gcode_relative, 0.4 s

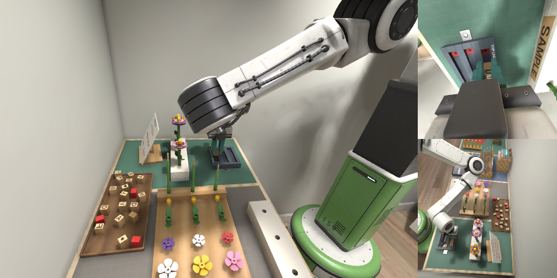R 480 -312 59, 0 0 -100, 98 -21 0, 19. Base. Camera 798 305 508, -35 -79 -49, -93 36 8

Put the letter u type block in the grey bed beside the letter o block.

G91 G1 X0.1 Y-0.2 Z-3.5 A0.0 B0.0 C0.0 S13.1
